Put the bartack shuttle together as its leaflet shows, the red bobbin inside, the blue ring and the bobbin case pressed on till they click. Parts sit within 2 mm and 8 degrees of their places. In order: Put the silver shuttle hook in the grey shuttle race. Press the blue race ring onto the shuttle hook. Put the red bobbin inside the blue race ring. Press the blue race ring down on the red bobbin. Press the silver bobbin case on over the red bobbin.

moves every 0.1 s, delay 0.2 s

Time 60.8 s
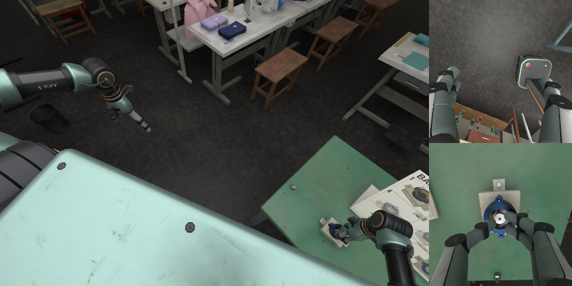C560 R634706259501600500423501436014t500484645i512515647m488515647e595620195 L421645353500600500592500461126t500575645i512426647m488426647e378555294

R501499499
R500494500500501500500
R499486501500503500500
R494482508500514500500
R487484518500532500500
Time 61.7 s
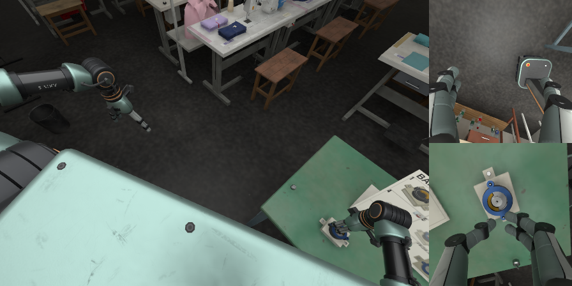C560 R630699267501600500404501471014t500484645i512515647m488514647e592622199 L421645353500600500592500461126t500575645i512426647m488426647e378555294

R477501533501554500500
R478501533501554500500
R478500532501554500500
R478500532501553500500
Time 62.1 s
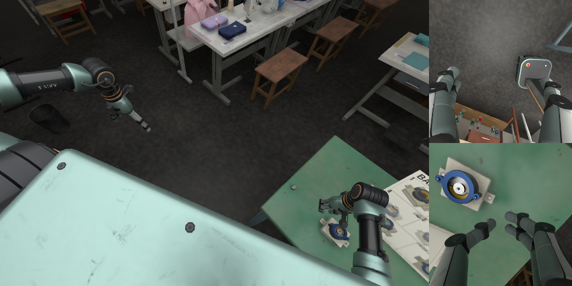C560 R621699280501600499410501544014t500484645i512515647m488514647e584626211 L421645353500600500592500461126t500575645i512426647m488426647e378555293

R478500532501554500500
R479501532501553500500
R479501532501553500500
R479500531501551500500
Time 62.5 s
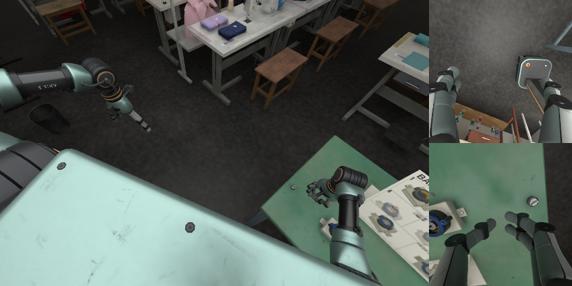C560 R610700296501600500474501597014t500484645i512515647m488514647e576626227 L421645353500600500592500461126t500575645i512426647m488426647e378555293

R483500525501542500500
R488500517500530500500
R494500508500518500500
R498499503
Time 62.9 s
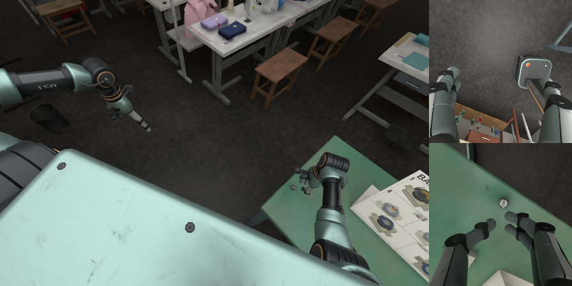C560 R603700307501600500534500594014t500484645i512515647m488514647e572625235 L421645353500600500592500461126t500575645i512426647m488426647e378555293

R500499499
hold
hold
hold
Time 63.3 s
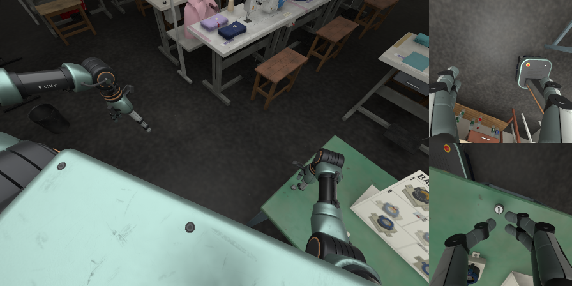C560 R601700310501600500549500587014t500484645i512515647m488514647e571624238 L421645353500600500592500461126t500575645i512426647m488426647e378555293

R500506498
R500513497501499501500
R500521497501498501500
R500526497
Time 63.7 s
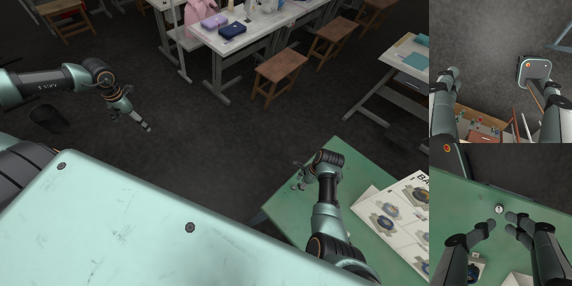C560 R601701310501600500548500588014t500484645i512515647m488514647e571624238 L421645353500600500592500461126t500575645i512426647m488426647e378555293

R500525498500498500500
R500519499
R500512499
R500507498
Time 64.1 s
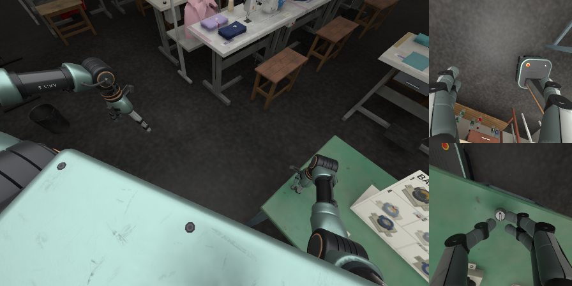C560 R601712309500600500546500589014t500484645i512515647m488514647e573622242 L421645353500600500592500461126t500575645i512426647m488426647e378555293

R500504499
hold
hold
hold
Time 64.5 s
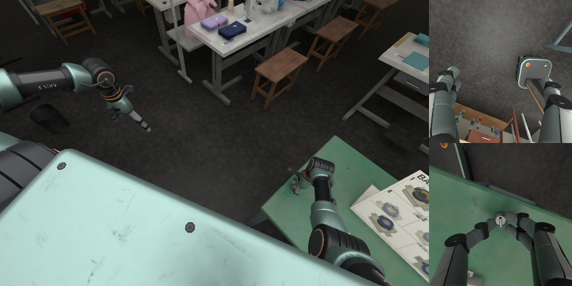C560 R601715309500600500546500589014t500484645i512515647m488514647e573622243 L421645353500600500592500461126t500575645i512426647m488426647e378555293

Rt500505500i500495500m500495500
hold
Rt500505500i500495500m500495500
Rt500505500i500495500m500495500
Rt500505500i500495500m500494500
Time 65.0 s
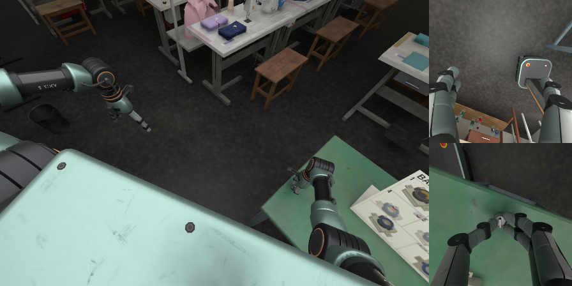C560 R601715309500600500546500589006t500488645i512511647m488511647e573621243 L421645353500600500592500461126t500575645i512426647m488426647e378555293

Rt500501500i500495500
Rt500503498i500499499m500496498
Rt500506497i500497498m500494497
Rt500510495i500495497m500494496
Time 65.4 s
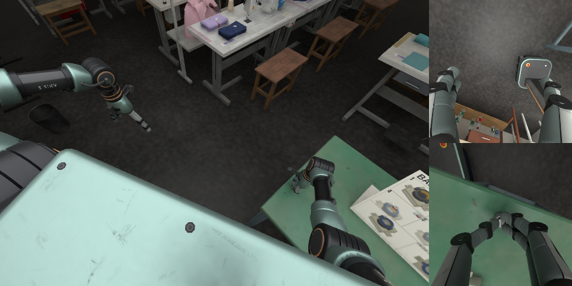C560 R601715309500600500546500589002t500489646i512507647m488509648e573621243 L421645353500600500592500461126t500575645i512426647m488426647e378555293

hold
Rm500494497
hold
Rt500508497m500495499
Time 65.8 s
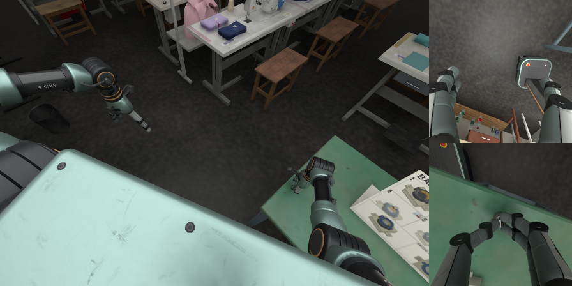C560 R601715309500600500546500589000t500491645i512507646m488507646e573621243 L421645353500600500592500461126t500575645i512426647m488426647e378555293

Rt500509496i500494497m500495498
hold
R501496498
R501487498
R504473495500501500500t500508497i500495498m500496499
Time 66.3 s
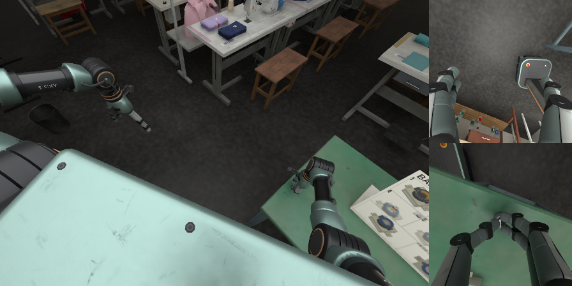C560 R601715309500600500546500589000t500491645i512507646m488507646e573622243 L421645353500600500592500461126t500575645i512426647m488426647e378555293

R508460488500503500500t500506498i500496499m500497499
R516461475500506500500m500496499
R527475459500509500500t500507497i500495498
R534490448500511501500t500508496i500494497m500495498
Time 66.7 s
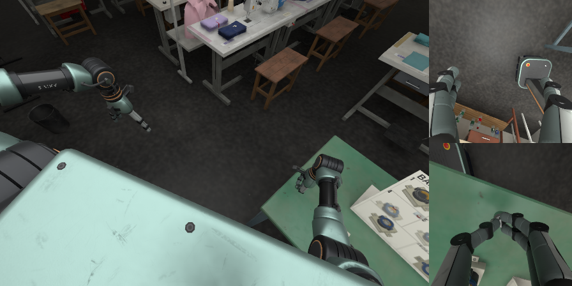C560 R603703306500600500548500588000t500491645i512507646m488508647e572624236 L421646353500600499592500461126t500575645i512426647m488426647e378555293

R538498444500513501500t500509496
R537500446500513500500t500507497i500495498
R537501445500513500500t500506497m500497498
R535501448500512500500
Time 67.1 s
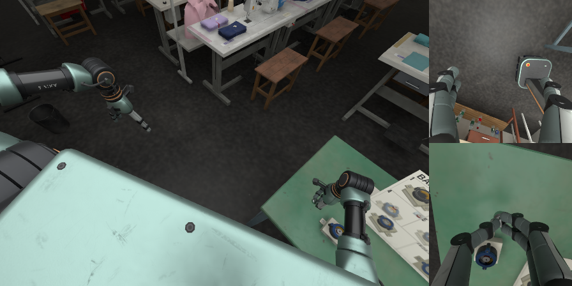C560 R616699286500600501562500579000t500491645i512507646m488508647e580627218 L421645353500600500592500461126t500575645i512426647m488426647e378555294

R534501448499512500500m500497499
R528500457500510500500
R521500468500507501500
R512500482
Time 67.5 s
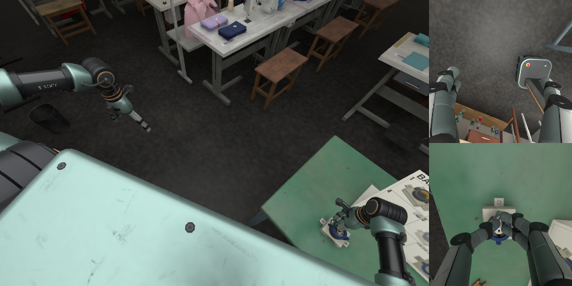C560 R631700263500600500575500566000t500491645i512507646m488508647e595620196 L421645353500600500592500461126t500575645i512426647m488426647e378555294

R505499493500501500500
hold
hold
hold
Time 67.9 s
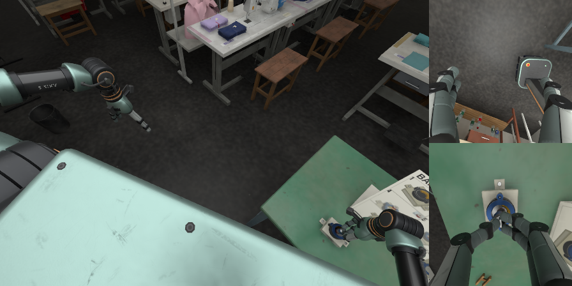C560 R635700259499600500577500564000t500491645i512507646m488508647e597618193 L421645353500600500592500461126t500575645i512426647m488426647e378555294

R499500499
R499502499501501499500
R500503500502501498500
R500504500502501497500
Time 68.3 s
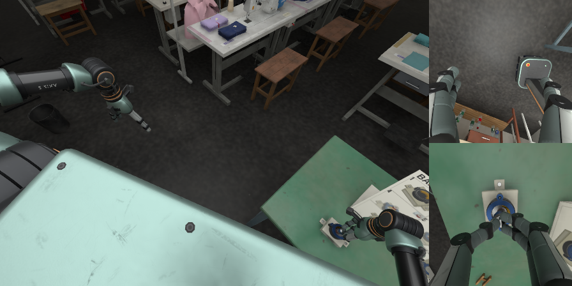C560 R634700259500600500577500564000t500491645i512507646m488508647e597618193 L421645353500600500592500461126t500575645i512426647m488426647e378555294

R500504500
R499505499
R500505499
R500505499
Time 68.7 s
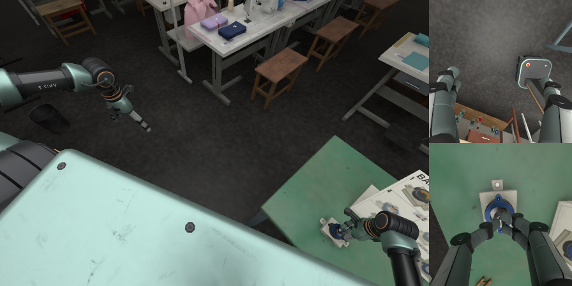C560 R634702259503600502578496563000t500491645i512507646m488508647e596618192 L421645353500600500592500461126t500575645i512426647m488426647e378555294

R500505500
R500505499
R500504499
R500503499
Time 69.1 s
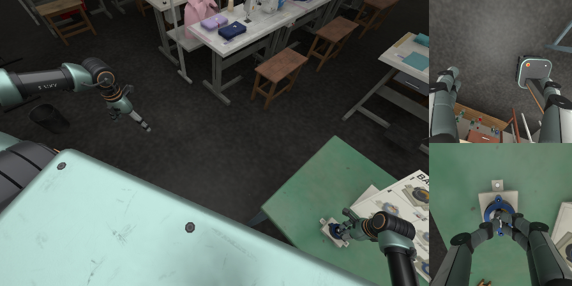C560 R634704259503600502578496563000t500491645i512507646m488508647e595619193 L421645353500600500592500461126t500575645i512426647m488426647e378555294

R500502499
hold
hold
R500502499
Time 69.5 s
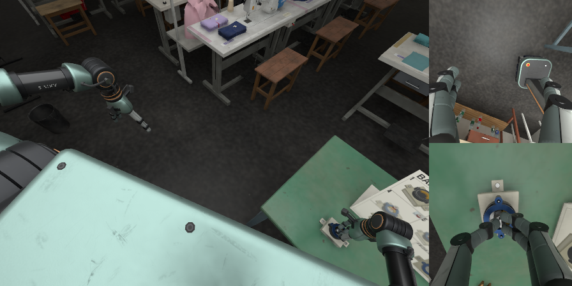C560 R634706259503600502578496563000t500491645i512507646m488508647e595620194 L421645353500600500592500461126t500575645i512426647m488426647e378555294

R500504499
R500506499
R500507499t500507497i500494497m500496499
R500508498500501500500i500496498m500494498
R500509498t500506498i500497499m500496498
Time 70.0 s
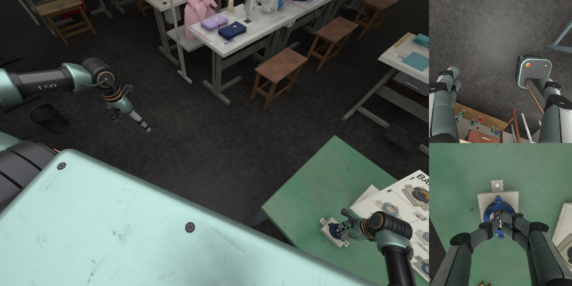C560 R635706260503600502578496563000t500491645i512507646m488508646e595620195 L421645353500600500592500461126t500575645i512426647m488426647e379555294

hold
hold
R500505499m500495499
R500502499
R500500499
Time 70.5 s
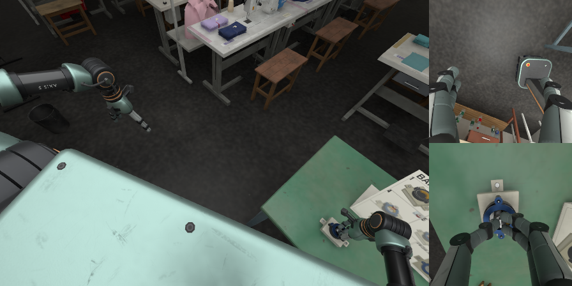C560 R635706260504600502578496562000t500491645i512507646m488508646e595620195 L421646353500600500592500461126t500575645i512426647m488426647e379555294

R500498499
hold
Rt500508497i500495498m500494498
Rt500506498i500496499m500495498 L499499498
